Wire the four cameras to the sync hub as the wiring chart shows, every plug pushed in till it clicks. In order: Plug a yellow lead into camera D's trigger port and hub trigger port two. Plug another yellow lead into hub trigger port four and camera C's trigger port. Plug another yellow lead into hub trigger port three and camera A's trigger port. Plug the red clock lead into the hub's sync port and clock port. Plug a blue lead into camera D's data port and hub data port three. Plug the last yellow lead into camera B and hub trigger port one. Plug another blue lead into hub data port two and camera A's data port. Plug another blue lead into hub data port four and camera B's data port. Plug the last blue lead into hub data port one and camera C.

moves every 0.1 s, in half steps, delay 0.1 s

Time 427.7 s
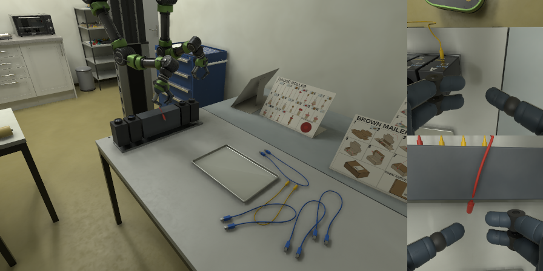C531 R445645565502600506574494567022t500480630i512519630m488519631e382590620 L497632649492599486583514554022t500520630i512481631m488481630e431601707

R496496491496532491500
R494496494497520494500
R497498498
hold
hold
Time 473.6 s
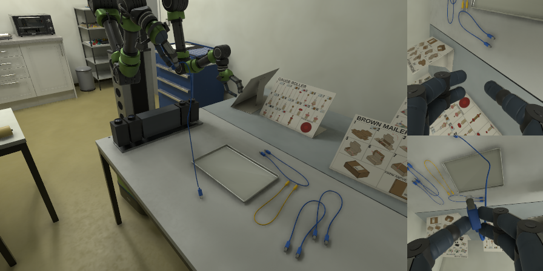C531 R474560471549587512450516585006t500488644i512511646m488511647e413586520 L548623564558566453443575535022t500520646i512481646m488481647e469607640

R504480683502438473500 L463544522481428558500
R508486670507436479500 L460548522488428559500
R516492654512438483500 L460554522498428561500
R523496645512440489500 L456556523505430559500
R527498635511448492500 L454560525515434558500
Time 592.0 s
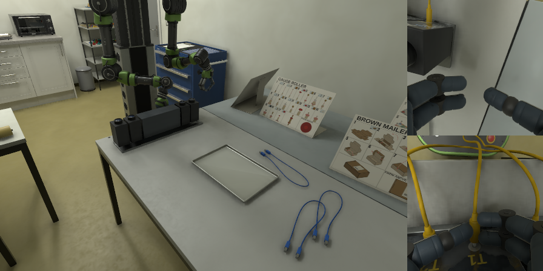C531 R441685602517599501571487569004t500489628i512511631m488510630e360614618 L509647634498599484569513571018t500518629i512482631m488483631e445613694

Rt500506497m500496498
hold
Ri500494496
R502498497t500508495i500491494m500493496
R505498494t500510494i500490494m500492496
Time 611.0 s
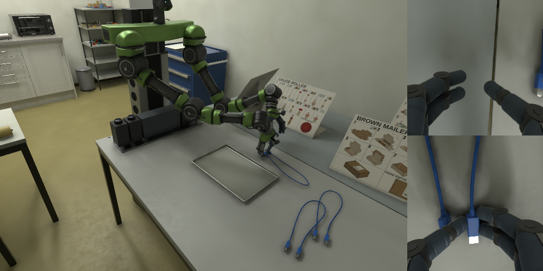C531 R587691516503600502415504447009t500484644i512510646m488510646e488634532 L612673543543586473424518437022t500520646i512481646m488481646e535663607

R494476500500492500500 L496498499
R480456488499486501500t500509497i500492497m500493497 L490498490503502506500
R465442472499480501500 L482500478508502511500
R442452448499474501500 L468500456511502520500
R424472432499470501500t500512495i500490496m500491496 L453502434512502524500
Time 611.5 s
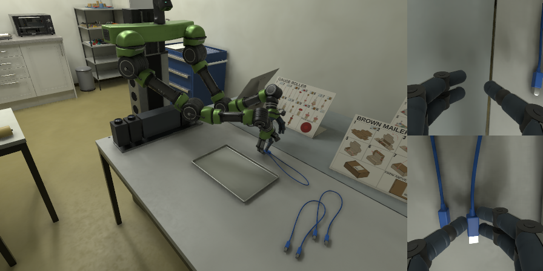C531 R585685514502600501419503441010t500483645i512510646m488510646e487635530 L611674541540588474423517438022t500520646i512481646m488481646e536662606

R414490422500468503500t500513495i500489496m500490496 L444506418512504527500
R412498423500468503500t500515494i500488495m500489496 L441510415514504526500
R419500430500470503500 L446518424514506526500
R429500441497474503500m500489495 L456526440514506523500
R443500452497480503500 L472532463512508519500
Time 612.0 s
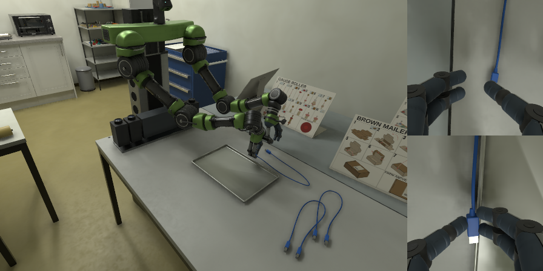C531 R568682498501600501435502424009t500484644i512510646m488510646e479642522 L599676525522596483419508441022t500520646i512481646m488481646e539654595

R457500464499486501500 L485534481510506513500
R474500478t500509496i500492496m500493497 L494524494505504509500
R486500491500496500500
hold
Ri500492497
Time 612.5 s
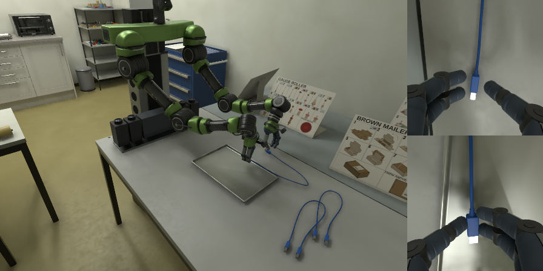C531 R559683491501600500444500417010t500483644i512510646m488510646e475644519 L596683520511599489417503445022t500520646i512481646m488481646e540649590

hold
R497498500
hold
L499502501500502506500t500498499
L503506503498504516500t500492498i500505499m500504499
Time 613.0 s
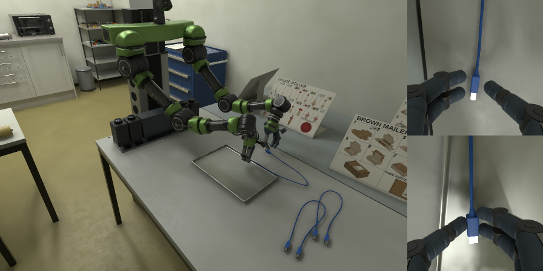C531 R559683491501600500444500417010t500483644i512510646m488510646e475644519 L596683520511599489417503445022t500520646i512481646m488481646e541649590

R499498501 L507512504497504523500t500498499i500501500m500501500
L508514506495504527500t500493498i500505499m500505499
L508516506497504528500t500502501i500501501m500501501
L507516507497504528500t500497499i500503499m500502499
L506516506497504528500t500503502i500500501m500500501
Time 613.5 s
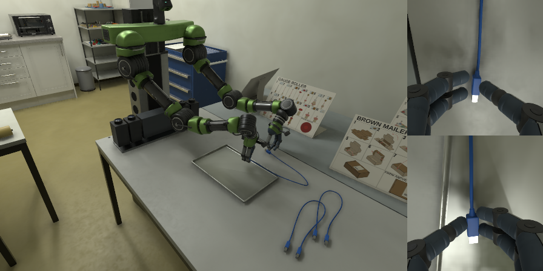C531 R559683491500600500444500417010t500483644i512510646m488510646e475644519 L597686521492599487416487448013t500514644i512484646m488484646e547643590

L507516507495504530500
L506514506495504524500t500503501
L501510504
L496506501
L490504498
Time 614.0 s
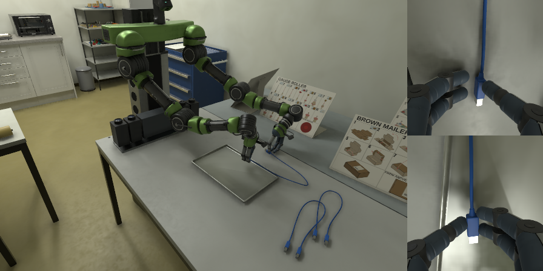C531 R559683491500600500444500417010t500483644i512510646m488510646e475644519 L599689522475596485418471450016t500517645i512484647m488484647e556629588

L486504497
L485504495
L485504495
L485504495
L486504497501500499500
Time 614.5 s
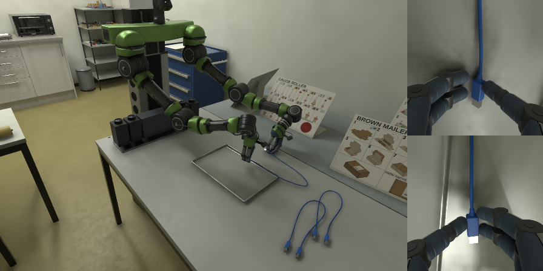C531 R559683491501600500444500417010t500483644i512510646m488510646e475644519 L597690520475596485418471451016t500518645i512484647m488484647e555631588

L487504498503500497500
L489504497506500492500t500499500
L487504496510500482500t500498500i500499500
L487504496515500475500m500499500
L489504497518500472500
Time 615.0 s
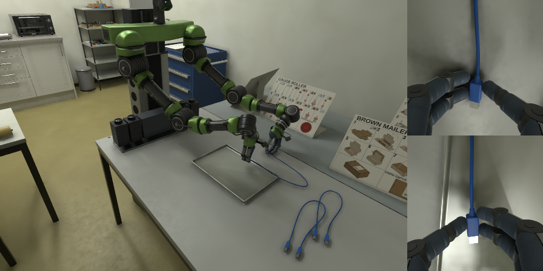C531 R559682491500600500444500417010t500483644i512510646m488510646e475644519 L595690519482598489416478450015t500517645i512485646m488485646e552635587

L492504500516500473500t500501500i500504500m500504500
L493504501512500480500
L496502501507500487500
Li500504500m500499500
Li500504501
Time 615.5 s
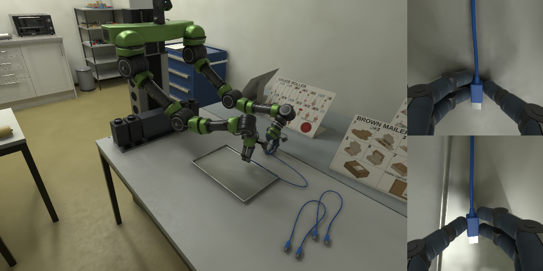C531 R559682491501600500444500417010t500483644i512510646m488510646e475644519 L595691519497600498414496448012t500518646i512489646m488488646e546641586

hold
Li500504501
Lt500497499i500502499m500501500
L496502501t500491497i500506497m500506498
Lt500485494i500510495m500511496
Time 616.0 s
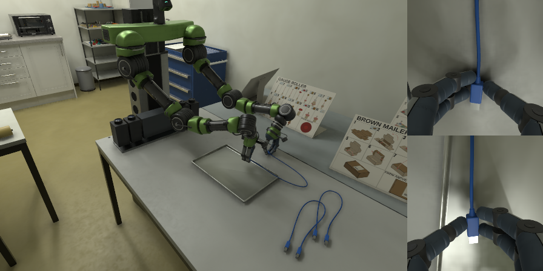C531 R559682491501600500444500417010t500483644i512510646m488510646e475644519 L595691519497600498414496448011t500517645i512492647m488487646e545641586

R497492500 L497496500497498497500t500483492i500512494m500512495
R497482500501502501500 L496488499494496494500t500484493
R499468501 L496472499488492487500
R499452501500500500500 L496452504479490478500
R510448507494484494500 L505444514477492470500
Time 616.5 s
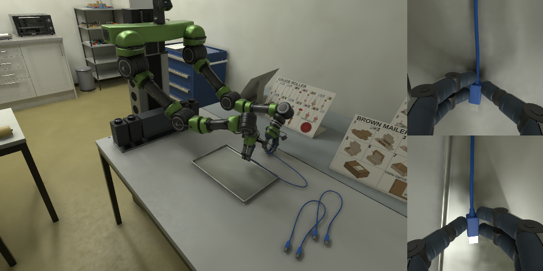C531 R559680491500600500443500418010t500483644i512510646m488510646e476643518 L595689519500600495415498447007t500514644i512493646m488488646e544644587

R531454515486460486500 L524450522481498466500
R551470521476438478500 L543466528489508460500
R560484520472424474500 L556484529497518459500
R556498512469418474500 L560496528502532453500
R551506504465416475500 L560498525507546449500
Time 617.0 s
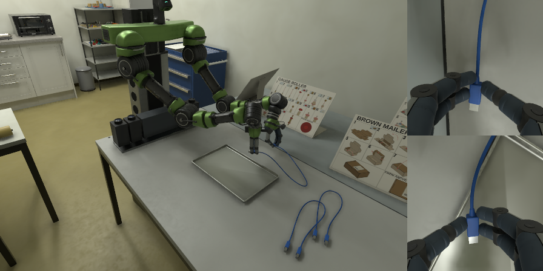C531 R569672493515598489477493403010t500483644i512510646m488510646e481638520 L603681524529594481415516449007t500514644i512493646m488488646e538654594

R540514498462416478500t500511497i500490496m500491496 L558498522511558448500
R533516496461418482500t500509498i500491497m500492497 L552498522515566447500
R526516495461420485500 L545498524521572447500
R521512493462422489500t500510497 L536500523525576448500
R516510493461424494500 L531498523531576451500
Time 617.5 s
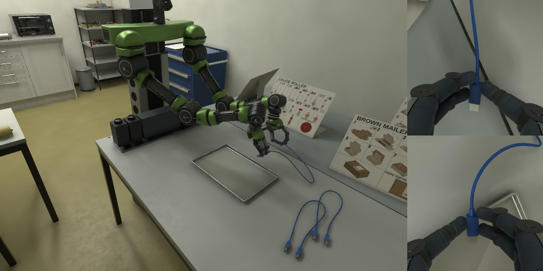C531 R578675492540589479535465413010t500483645i512510646m488509646e484636523 L616680529553580470416554494007t500514644i512493646m488488646e537656596

R514506495458426496500 L525498526535576455500
R510502496453426500500 L519498529542574457500
R506500497449428505500 L516498534547572460500
R499498499446430510500 L509496536552570464500
R490498498444430517500t500510496m500493497 L502496537554570470500
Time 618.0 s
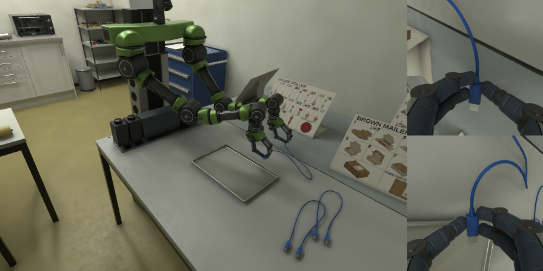C531 R581676491553582477572442461010t500483645i512510646m488509646e485637527 L622680535557571460451569553007t500514644i512493646m488488646e535658598

R483494502446430522500t500512495i500490495m500492496 L494498537556572477500
R477490505449428524500t500513495i500489495m500490496 L485498536553576485500
R472486508449426524500t500515494i500487494m500489495 L481494543550580491500
R469476508449426522500 L482486559545580495500
R460466511449426522500 L480480575542582498500
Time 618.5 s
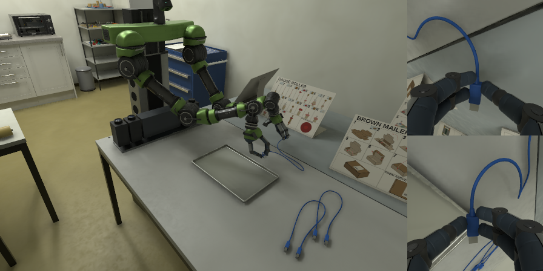C531 R577675491554580474584453528009t500483645i512510646m488509646e483643534 L620680543544580459503544590007t500514644i512493646m488488646e532661599

R450456515450428520500 L476474584540584501500
R439446517457432522500 L466472594538586505500
R427434520464440521500 L458470604538584508500
R423426518474452519500 L453468607537576509500
R427426520484464515500 L450470604535562511500
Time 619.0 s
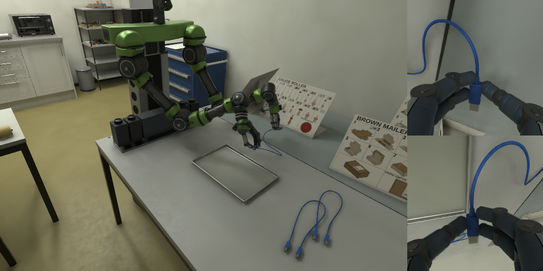C531 R565663495555580476560483578009t500483645i512510646m488509646e473656541 L613675564517592465559519579007t500514644i512493646m488488646e531665607

R437432519494476511500 L452472591531548512500
R445444514501486507500 L456478576527536510500
R457462510 L468484553520522509500
R474480505503498503500 L480492528511512506500
Rt500512495i500490495m500491496 L490496510506504503500
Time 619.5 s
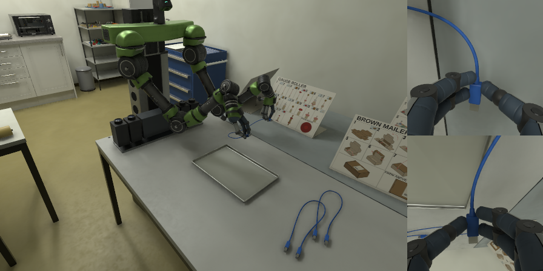C531 R554652498552583481549490587009t500483645i512510646m488509646e469659541 L604670581502598481579510560007t500514644i512493646m488488646e530668613

Rt500510496i500492496m500493497
L497498500
hold
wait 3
L496498501
hold
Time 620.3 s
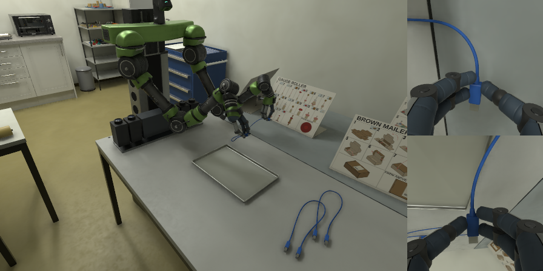C531 R553651499552584481549490587010t500483645i512510646m488510646e469659541 L603670582500599483580510559007t500514644i512493646m488488646e530668613

hold
L497496500
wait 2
R497494500 L497494500
R497486500e500486500 L497486500e500486500
R497476500e500476500 L497476500e500476500
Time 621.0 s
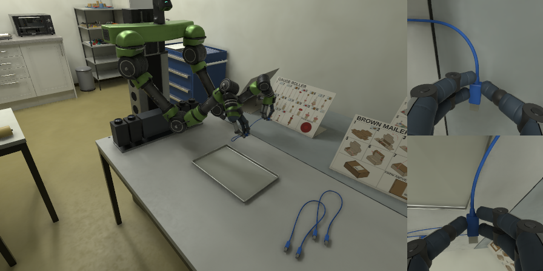C531 R553650499552584481549490587010t500483645i512510646m488510646e469659541 L603669582500599483580510559007t500514644i512493646m488488646e530668613

R497464500e499464499 L497464500e500464500
R496456501e500458500 L497456500e500456500
R497446500e501450499 L497446500e503448497
R497438500e506444497 L497438500e506444497
R497438500e506444497 L497438500e506446497
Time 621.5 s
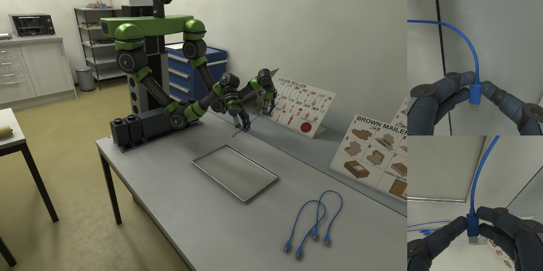C531 R553642499552583481549490587010t500483645i512510646m488510646e469651541 L603661582500599483580510559007t500514644i512493646m488488646e530660613

R497440500e504446499 L497440500e506446497
R497446500e501448499 L499444499e503448497
R497448500e501448499 L499446499e501448499
R497450500e499450499 L497450500e500448500
R497448500e500448500 L497448500e500448500
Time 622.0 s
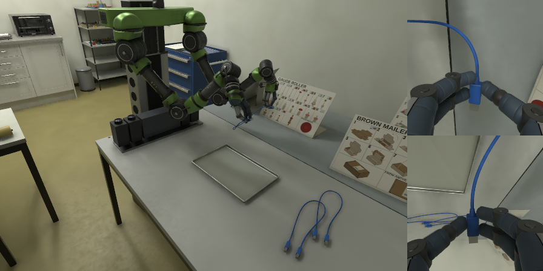C531 R553629499552583481549490587010t500483645i512510646m488510646e470639541 L603648582500599483580510559007t500514644i512493646m488488646e530648612

R497446500e501448499 L497446500e501448499
R497448500e501448499 L497446500e501448499
R497450500e500450500 L497450500e500450500
R497448500e500448500 L497448500e501448499
R497448500e500448500 L497448500e500448500
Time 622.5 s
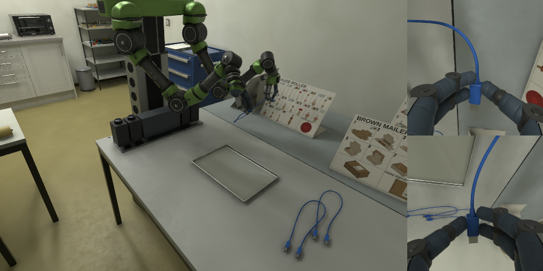C531 R553618499552583481549490587010t500483645i512510646m488510646e470628541 L603637582500599483580510559007t500514644i512493646m488488646e530637612

R497446500e501448499 L497444500e501446499
R497448500e500448500 L499448501e500448500
R497448500e500448500 L497446500e501448499
R497446500e501448499 L497446500e501448499
R497446500e501448499 L497446500e501448499
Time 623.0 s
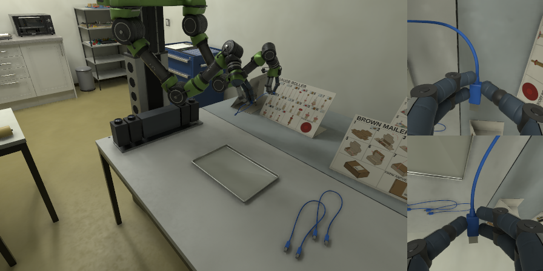C531 R553607499552583481549490587010t500483645i512510646m488510646e470617541 L603626582500599483580510559007t500514644i512493646m488488646e530626612

R496446501e501448499 L497446500e501448499
R496448501e500448500 L497448500e501448499
R496448501e501448499 L497446500e501448499
R497450500e499450499 L497450500e500450500
R497448500e501448499 L497448500e501448499
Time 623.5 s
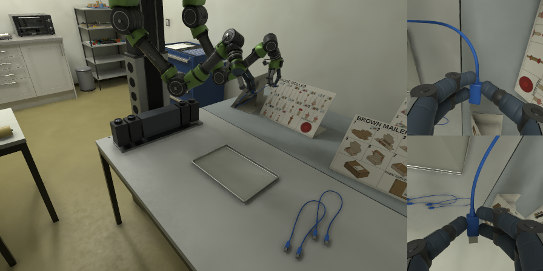C531 R553595499552584481549490587010t500483645i512510646m488510646e470605541 L603614582500599483580510559007t500514644i512493646m488488646e530614612

R497450500e500448497 L497448500e500448500
R497448500e500448497 L496446501e501448499
R496450499e499450499 L496450501e500450500
R496456499e497452500 L496456501e496452501
R496466499e494460500 L497466500e496458501
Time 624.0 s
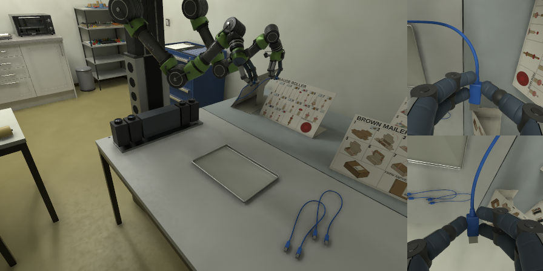C531 R553584499552583481549490587010t500483645i512510646m488510646e470594541 L603603582500599483580510559007t500514644i512493646m488488646e530603612

R497478500e497472500 L497476500e497472500
R496488501
hold
R497496500
hold
